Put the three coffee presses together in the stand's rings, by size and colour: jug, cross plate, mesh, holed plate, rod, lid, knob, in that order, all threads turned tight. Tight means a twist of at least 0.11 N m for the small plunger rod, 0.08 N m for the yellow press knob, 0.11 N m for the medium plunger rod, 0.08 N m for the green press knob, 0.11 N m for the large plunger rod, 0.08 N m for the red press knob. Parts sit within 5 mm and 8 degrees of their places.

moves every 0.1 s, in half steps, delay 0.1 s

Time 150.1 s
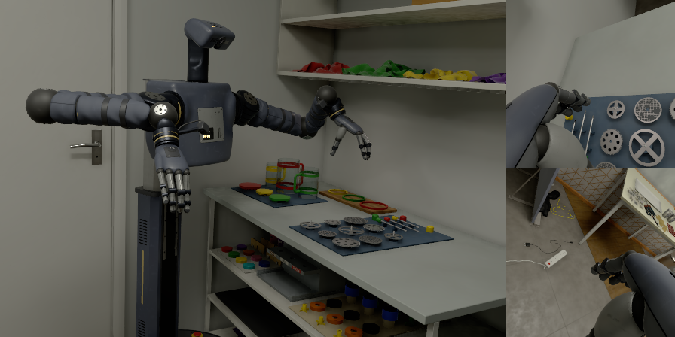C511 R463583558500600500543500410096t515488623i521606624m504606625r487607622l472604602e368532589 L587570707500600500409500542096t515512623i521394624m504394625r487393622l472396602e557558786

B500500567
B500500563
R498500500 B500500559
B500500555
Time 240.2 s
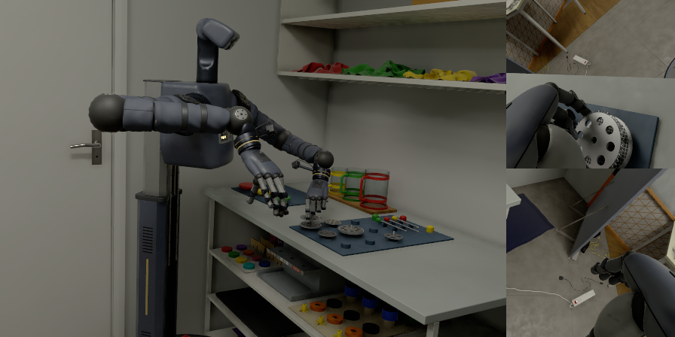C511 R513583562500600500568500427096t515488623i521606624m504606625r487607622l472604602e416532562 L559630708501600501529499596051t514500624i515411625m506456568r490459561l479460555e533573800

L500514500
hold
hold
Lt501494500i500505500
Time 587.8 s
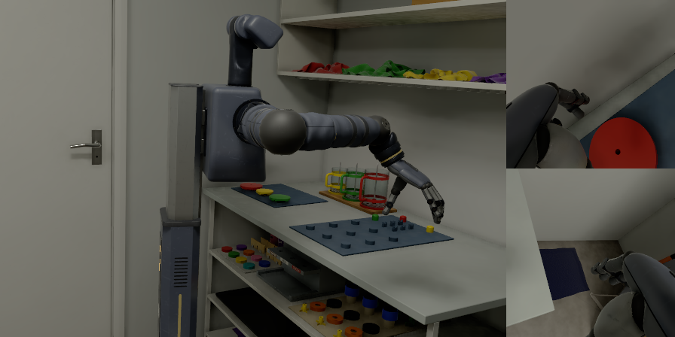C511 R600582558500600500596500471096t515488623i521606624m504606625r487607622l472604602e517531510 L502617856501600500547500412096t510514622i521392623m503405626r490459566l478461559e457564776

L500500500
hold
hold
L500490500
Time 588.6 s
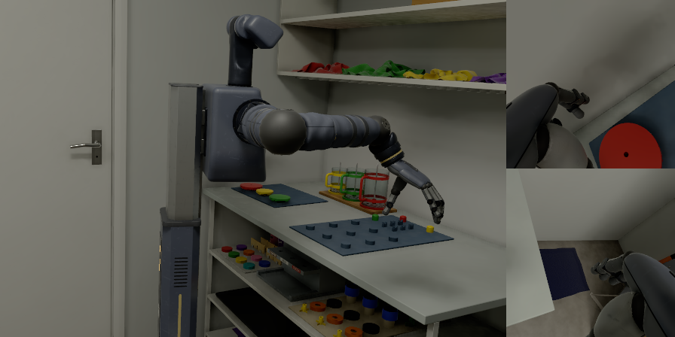C511 R600583558500600500596500471096t515488623i521606624m504606625r487607622l472604602e517531510 L503610856501600500547500412096t510514622i521392623m503405626r490459566l478461559e457563776

hold
hold
L500500500
Lt501506498i500497499m501496499
Lt501512495m501494500
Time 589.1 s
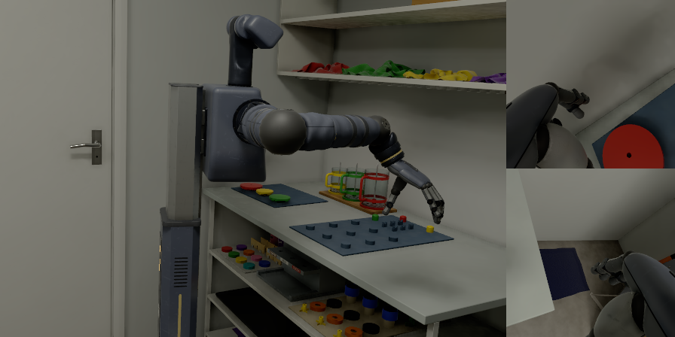C511 R600583558500600500596500471096t515488623i521606624m504606625r487607622l472604602e517532510 L503608856500600500547500412096t510514622i521391623m503405626r490459566l478461559e457563776

Lt502512495m501494500
Lt502510495i500498499m500494499
Lt501506496m500494499
Lt501504498m500494499
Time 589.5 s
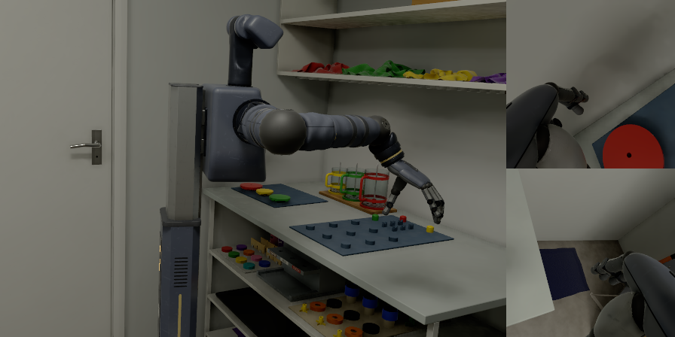C511 R600583558500600500596500471096t515488623i521606624m504606625r487607622l472604602e517531510 L503608856500600500547500412096t512526617i521389622m504399626r490459566l478461559e457563776

Lm500494499
Lm500494499
hold
Lm500497500
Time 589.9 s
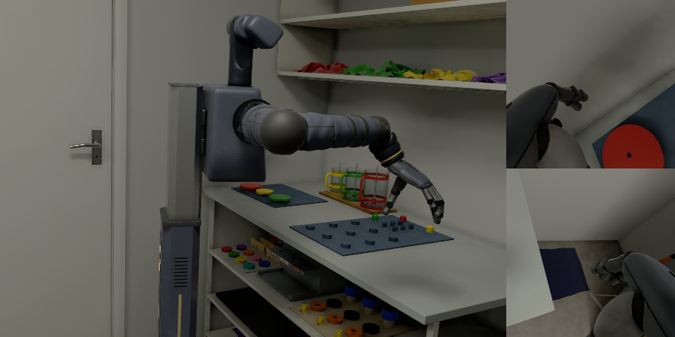C511 R600583558500600500596500471096t515488623i521606624m504606625r487607622l472604602e517531510 L503608856500600500547500412096t513527616i521387621m504391624r490459566l478461559e457563776

Lm500497500
hold
Lm500498500
Lm500498500
L501514498500506500500
L503536497500516500500
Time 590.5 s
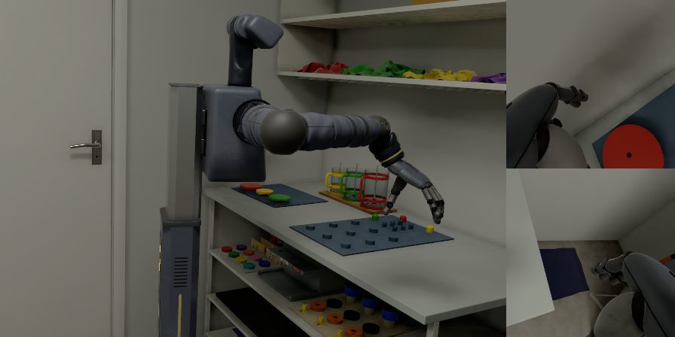C511 R600583558500600500596500471096t515488623i521606624m504606625r487607622l472604602e517531510 L503608856501600500546500411096t513527616i521387621m504385624r490459566l478461559e457563776

L503556495500524500500
L503568493500528500500e482522486
L503564493500526500500
L503548495500520500500
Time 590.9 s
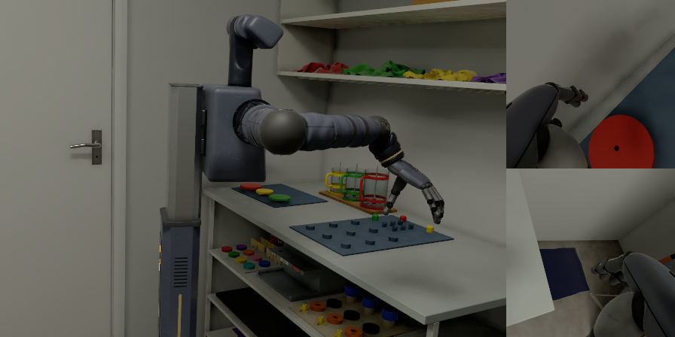C511 R600583558500600500596500471096t515488623i521606624m504606625r487607622l472604602e517532510 L503621855500600500530500404096t513527616i521387621m504385624r490459566l478461559e454567774

L501528498500512500500
hold
hold
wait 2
L502514500
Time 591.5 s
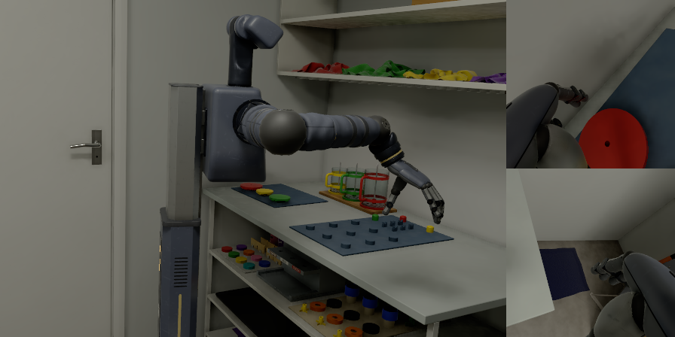C511 R600582558500600500596500471096t515488623i521606624m504606625r487607622l472604602e517532510 L504626855500600500522500403096t513527616i521387621m504385624r490459566l478461559e453569772

L502530500
L500536500
L500534500
L500528500
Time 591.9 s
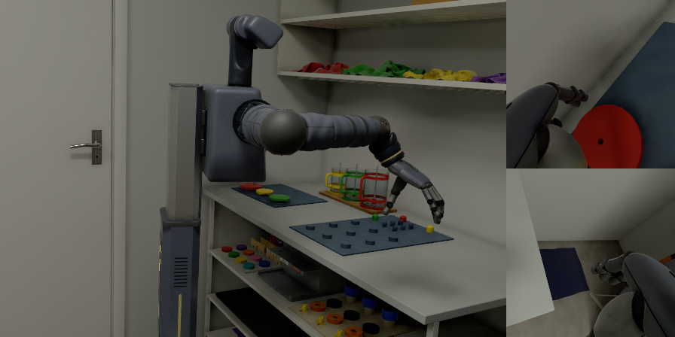C511 R600583558500600500596500471096t515488623i521606624m504606625r487607622l472604602e517532510 L504631855500600500522500403096t513527616i521387621m504385624r490459566l478461559e454571772

L500520500
L500510500
hold
hold
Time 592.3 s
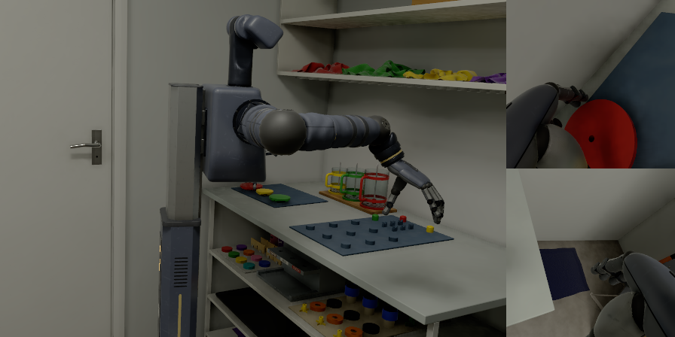C511 R600583558500600500596500471096t515488623i521606624m504606625r487607622l472604602e517532510 L504636855500600500522500403096t513527616i521387621m504385624r490459566l478461559e455572772

hold
Lt500492504i500506502m500506501
Lt501488506m500506502
Lt501490505i500506503m500506502
Lt501491503i500506502m500506501
Lt501493503m500506501
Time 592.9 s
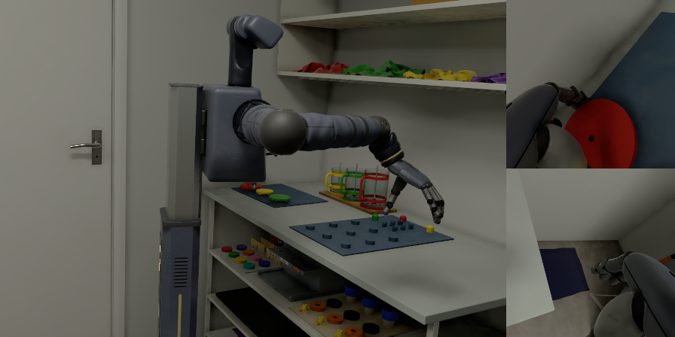C511 R600583558500600500596500471096t515488623i521606624m504606625r487607622l472604602e517532510 L504636855500600500522500403096t514518621i521393623m504391626r490459566l478461559e455572772

Lt501497501i500502500
Lt501502500i500503501m500504500
Li499505501
hold
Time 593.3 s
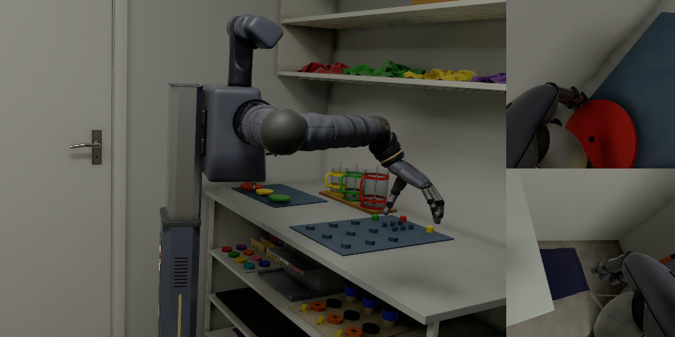C511 R600583558500600500596500471096t515488623i521606624m504606625r487607622l472604602e517532510 L504636855500600500522500403096t514516622i521395624m504396627r490459566l478461559e455572772

Lt500499501i500503501m500502500
Li500501500m500502500
hold
Lt500490503i500502500m500503500
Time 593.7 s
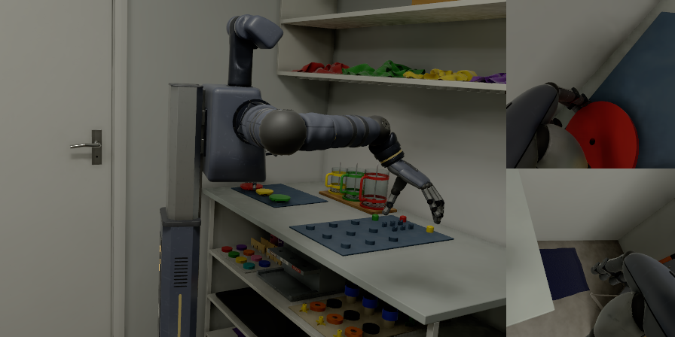C511 R600583558500600500596500471096t515488623i521606624m504606625r487607622l472604602e517532510 L504636855500600500522500403096t515518621i521398625m504399626r490459566l478461559e455572772

Lt501486504i500504501
Lt501486504i500506501m499504500
Lt501486503m499505500
Lt500485503m499506500
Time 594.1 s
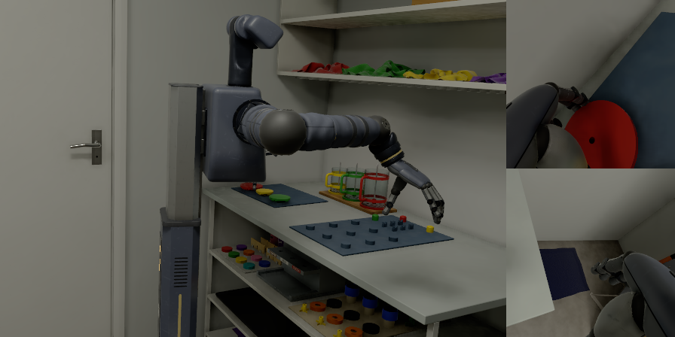C511 R600583558500600500596500471096t515488623i521606624m504606625r487607622l472604602e517532510 L504636855500600500522500403096t516514622i521398624m504399626r490459566l478461559e455572772

Li501506501
Li501508502m500507501
hold
hold
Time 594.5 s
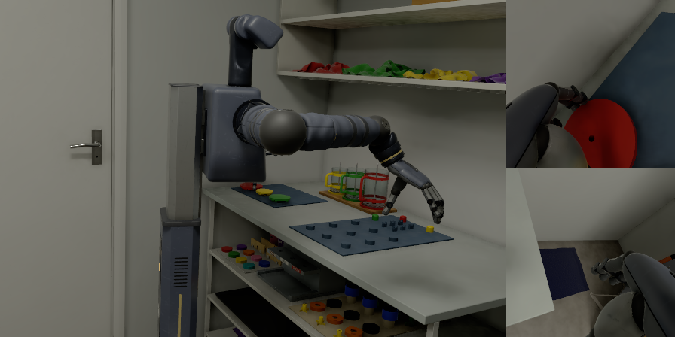C511 R600583558500600500596500471096t515488623i521606624m504606625r487607622l472604602e517532510 L504636855500600500522500403096t516511623i522396624m503397626r490459566l478461559e455572772

hold
L500480500
L500456500e487478505
L500430500
L500414498
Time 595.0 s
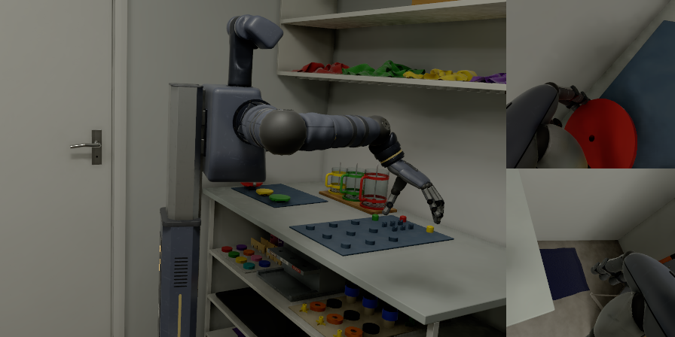C511 R600583558500600500596500471096t515488623i521606624m504606625r487607622l472604602e517532510 L504629855500600500522500403096t516511623i522396624m504397626r490459566l478461559e454570772

L500404500
L500402500
L500402500
L500404500e502474510
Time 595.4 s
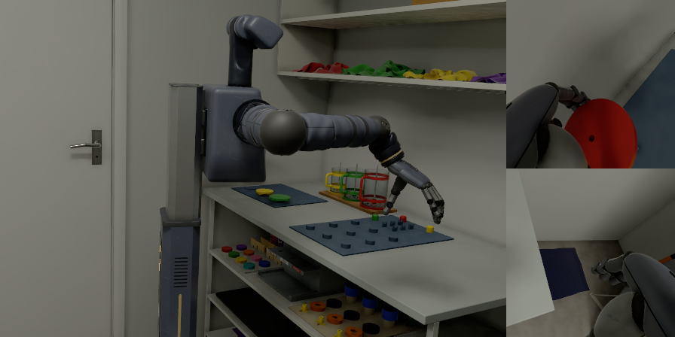C511 R600582558500600500596500471096t515488623i521606624m504606625r487607622l472604602e517532510 L504608855500600500522500403096t516511623i522396624m504397626r490459566l478461559e451566773

L500408500e505472511
L502416500e507474511
L500436500
L500456500
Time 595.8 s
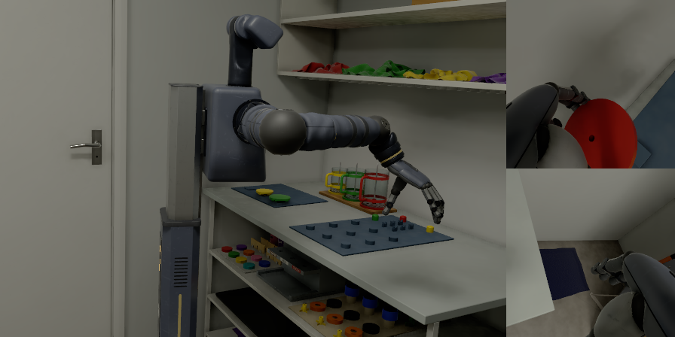C511 R600583558500600500596500471096t515488623i521606624m504606625r487607622l472604602e517532510 L504589855500600500522500403096t516511623i522396624m504397626r490459566l478461559e452560775

L500478500
hold
hold
hold
B500500498
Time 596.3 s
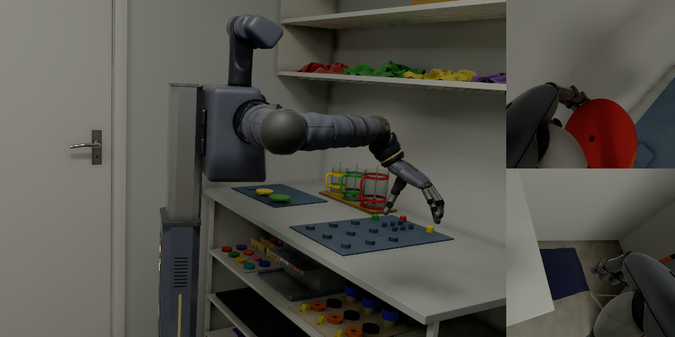C511 R600582558500600500596500471096t515488623i521606624m504606625r487607622l472604602e517532510 L504585855500600500522500403096t516511623i522396624m504397626r490459566l478461559e453559776

B500500490
B500500479
R500500498 L502498500 B500500468
L503498497 B500500459
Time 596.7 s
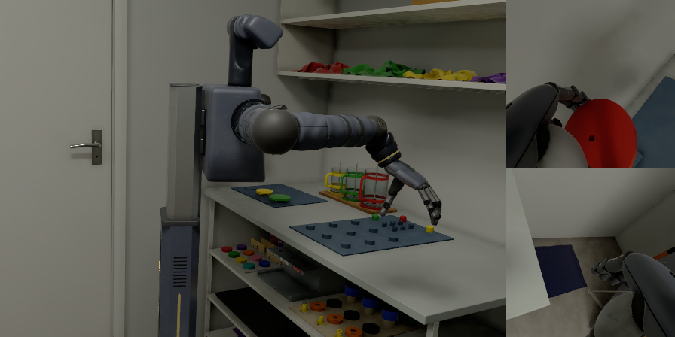C511 R596582554500600500594500467096t515488623i521606624m504606625r487607622l472604602e513532509 L513586853500600500518500402096t516511623i522396624m504397626r490459566l478461559e457559777

B500500450
R500500498 L502500500 B500500442
R498500499 L502500500 B500500435
B500500430
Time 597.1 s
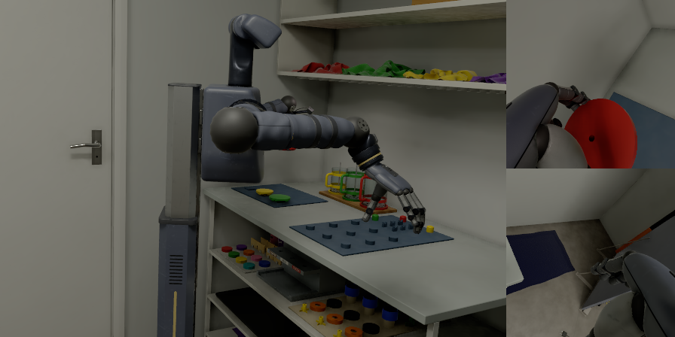C511 R581582536500600500588500452096t515488623i521606624m504606625r487607622l472604602e493531506 L546586845500600500503500400096t516511623i522396624m504397626r490459566l478461559e477559778

B500500426
R500500498 B500500423
B500500421
R498500499 L500498500 B500500421
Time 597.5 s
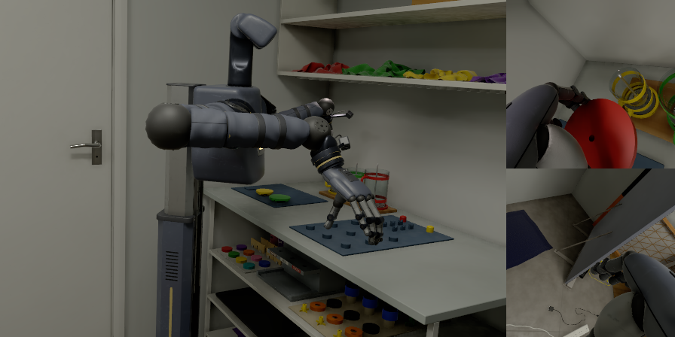C511 R553582515500600500575500434096t515488623i521606624m504606625r487607622l472604602e461531506 L590585824500600500480500402096t516511623i522396624m504397626r490459566l478461559e507559775

B501500423
B501500426
B500500430
B500500436
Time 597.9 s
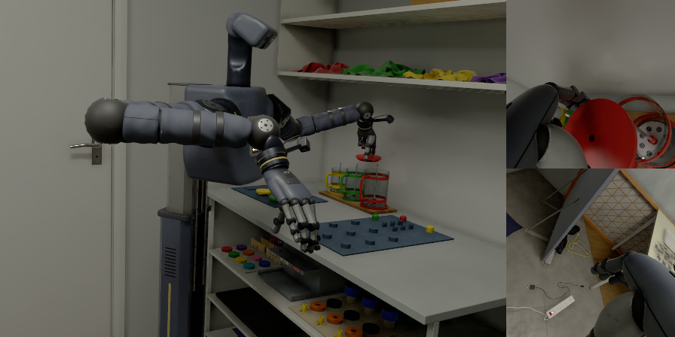C511 R522583501500600500558500418096t515488623i521606624m504606625r487607622l472604602e430531514 L629585793500600500458500409096t516511623i522396624m504397626r490459566l478461559e537558765

R500500500 B500500444
L498500500 B500500452
R502500501 B500500461
L499500502 B500500470
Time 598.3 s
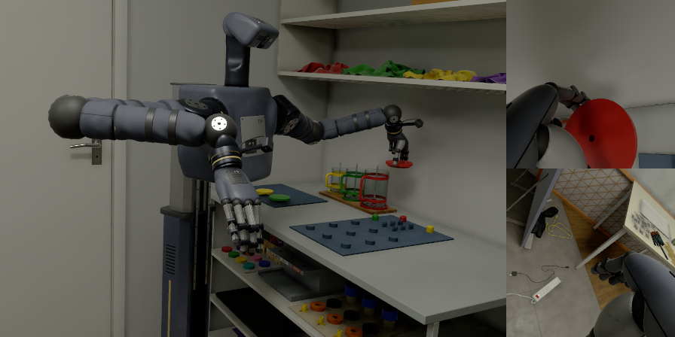C511 R498583496500600500543500410096t515488623i521606624m504606625r487607622l472604602e408531524 L652585767500600500443500418096t516511623i522396624m504397626r490459566l478461559e558558753

B500500481
L499500502 B500500491
R502500500 L497500505
hold
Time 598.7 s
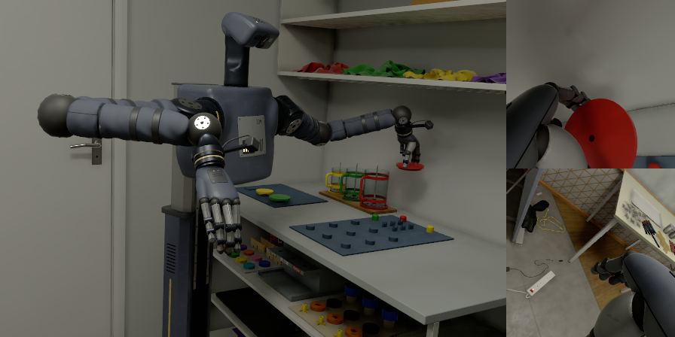C511 R490583495500600500539500408096t515488623i521606624m504606625r487607622l472604602e400531529 L657585758500600500439500420096t516511623i522396624m504397626r490459566l478461559e565559747

hold
R500500500
hold
hold
L491498523500506500500
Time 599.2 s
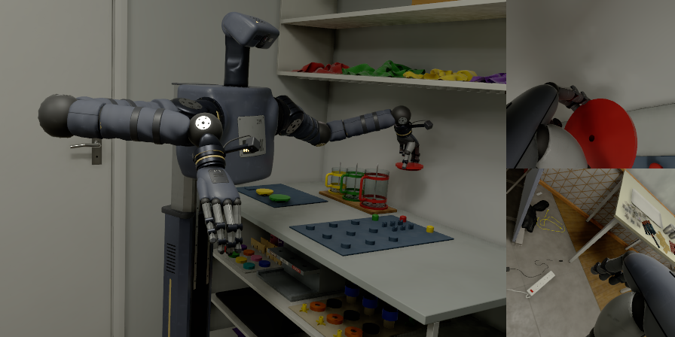C511 R491583495500600500539500408096t515488623i521606624m504606625r487607622l472604602e400531529 L657585759500600500439500420096t516511623i522396624m504397626r490459566l478461559e564559747

L479498548500512500500
L468500573500516500500
L462500589500520500500
L459498596500522500500e463516511
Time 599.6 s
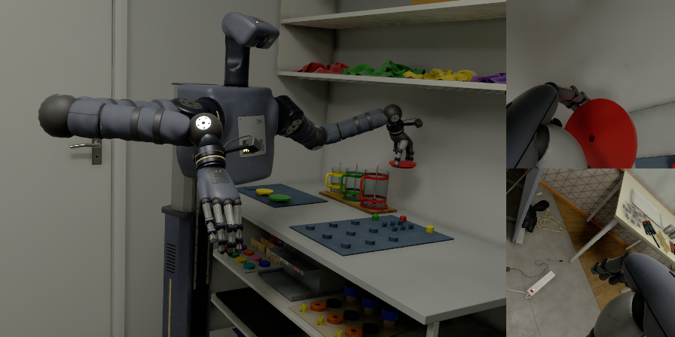C511 R491583495500600500539500408096t515488623i521606624m504606625r487607622l472604602e401531529 L652585770500600500432500427096t516511623i522396624m504397626r490459566l478461559e560563748

L460498598500524500500e469508509
L458498598502524500500e477504508
L458498598502524500500e485494508
L459498594502522500500
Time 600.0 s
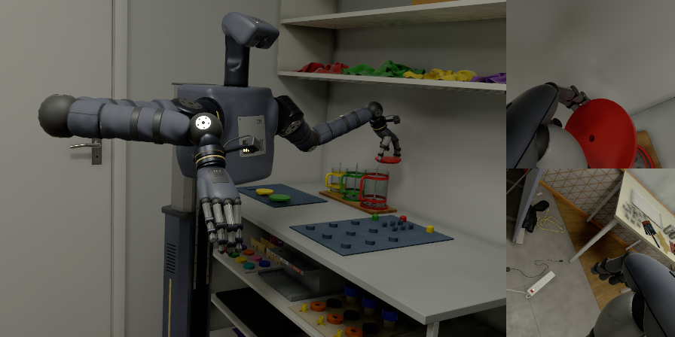C511 R491583495500600500539500408096t515488623i521606624m504606625r487607622l472604602e401532528 L642585792500600500420500440096t516511623i522396624m504397626r490459566l478461559e554565750

L465496586502520500500
L473498568502516500500
L482498545502512500500
L489498523
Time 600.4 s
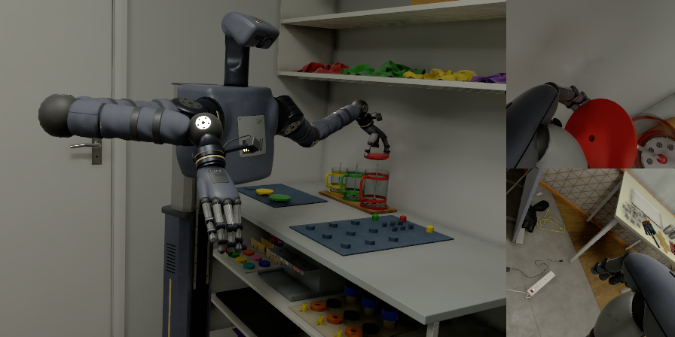C511 R491583495500600500539500408096t515488623i521606624m504606625r487607622l472604602e401531528 L635585809500600499413500452096t516511623i522396624m504397626r490459566l478461559e554561751

hold
hold
hold
L502502483500500502500
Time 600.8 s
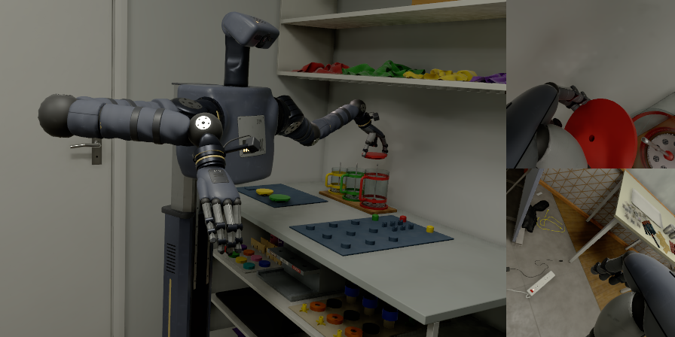C511 R491583495500600500539500408096t515488623i521606624m504606625r487607622l472604602e401531529 L634584811500600500412500453096t516511623i522396624m504397626r490459566l478461559e555560751

L504502466
L504500458
L502500458499500502500
L503502460
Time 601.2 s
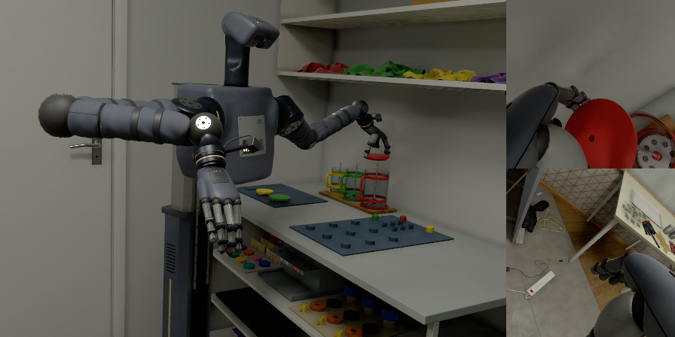C511 R491583495500600500539500408096t515488623i521606624m504606625r487607622l472604602e401531529 L635585804499600501412500453096t516511623i522396624m504397626r490459566l478461559e552563751

L502506465
L501512477
L500514492
L501510498
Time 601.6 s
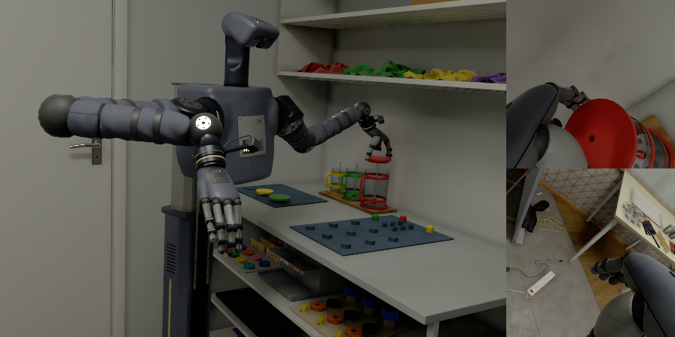C511 R491583495500600500539500408096t515488623i521606624m504606625r487607622l472604602e401531528 L635587797498600500412499453096t516511623i522396624m504397626r490459566l478461559e550567751

hold
hold
hold
L499500502
L499504502
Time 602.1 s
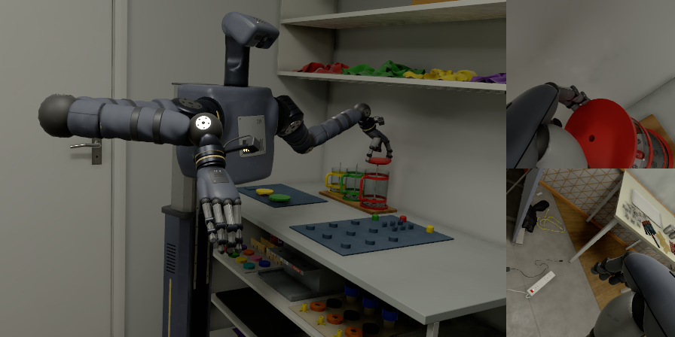C511 R491583495500600500539500408096t515488623i521606624m504606625r487607622l472604602e401531528 L635588797498600500412498453096t516511623i522396624m504397626r490459566l478461559e550567750

L499508502
L500510500
L500510500
L500510500
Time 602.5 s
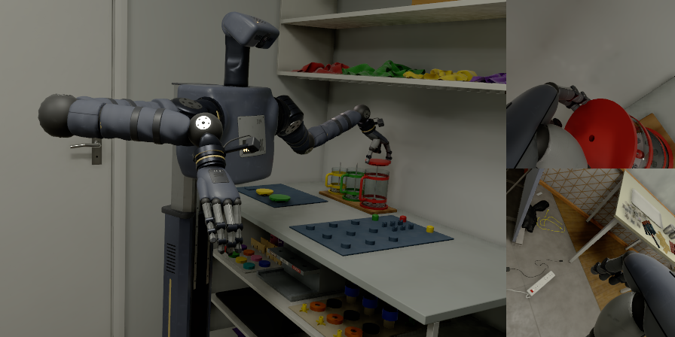C511 R491583495500600500539500408096t515488623i521606624m504606625r487607622l472604602e401531528 L635590798498600500412498453096t516511623i522396624m504397626r490459566l478461559e550568750

L500510500
L500510500
L498508500
hold
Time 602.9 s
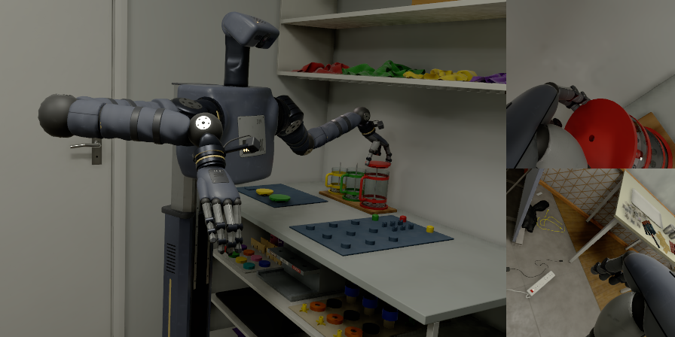C511 R491583495500600500539500408096t515488623i521606624m504606625r487607622l472604602e401531529 L635592798498600500412498453096t516511623i522396624m504397626r490459566l478461559e550569750

hold
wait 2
L501506498
L501514498500500502500
L502518500
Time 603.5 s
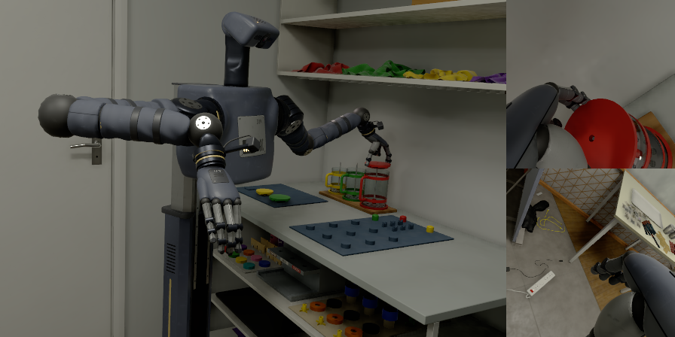C511 R491583495500600500539500408096t515488623i521606624m504606625r487607622l472604602e401531528 L635593798498600500412498453096t516511623i522396624m504397626r490459566l478461559e549569750

L502516500e494500501
L500516500
L498514500
L500514500
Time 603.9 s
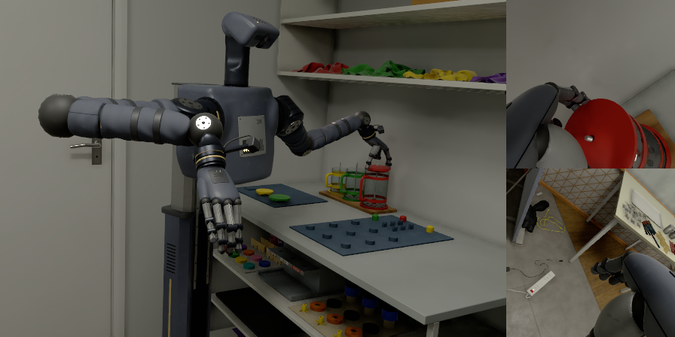C511 R491583495500600500539500408096t515488623i521606624m504606625r487607622l472604602e401531528 L636597797497600500412498453096t516511623i522396624m504397626r490459566l478461559e549570750

L500516498
L498514500
hold
hold
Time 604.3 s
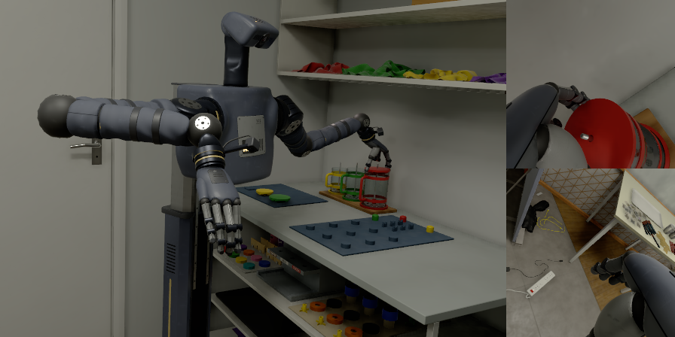C511 R491583495500600500539500408096t515488623i521606624m504606625r487607622l472604602e401531529 L635598797498600500412498453096t515511623i522396624m503397626r490459566l478461559e548571750

hold
Lt498504499i501494498m500494499
Lt498506498
Lt498506498i501494498m500494499
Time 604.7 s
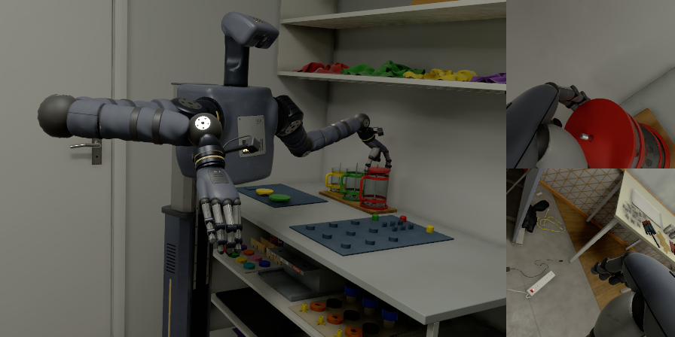C511 R491583495500600500539500408096t515488623i521606624m504606625r487607622l472604602e401531528 L635599797498600500412498453096t515514622i522394623m503394626r490459566l478461559e548571750

Lt498510496i500494498m500494499
Lt498512494i500494498
Lt499509496i499499500
Lt500506497i499501501m501497500
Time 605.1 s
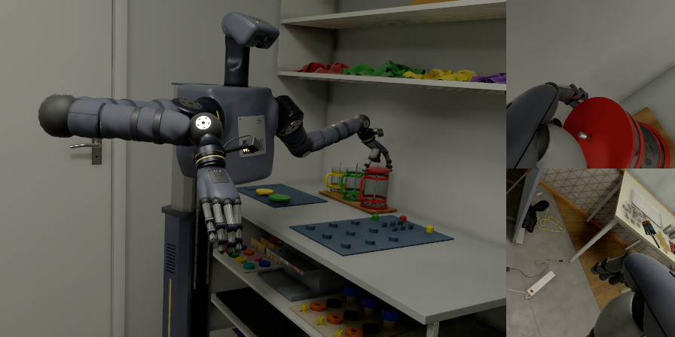C511 R491583495500600500539500408096t515488623i521606624m504606625r487607622l472604602e401531529 L635599797498600500412498453096t513523619i523385620m503387624r490459566l478461559e548571749

Lt500505497i499501501
Lt500505497
Lt500504497
Lt500502499
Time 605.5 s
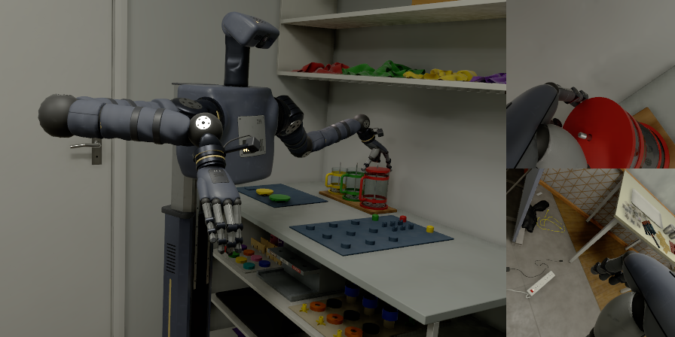C511 R491583495500600500539500408096t515488623i521606624m504606625r487607622l472604602e401531529 L635599798498600500412498453096t513528616i522388622m504385624r490459566l478461559e548571749

Lt500502499
L500498500
L500482500
L500464500
L500458498
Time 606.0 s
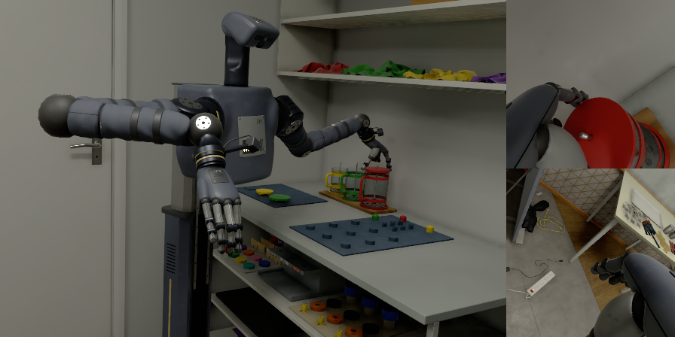C511 R491583495500600500539500408096t515488623i521606624m504606625r487607622l472604602e401531528 L635598798498600500412498453096t513530615i522388622m504385624r490459566l478461559e548570750

L500464498
L502478500
hold
hold
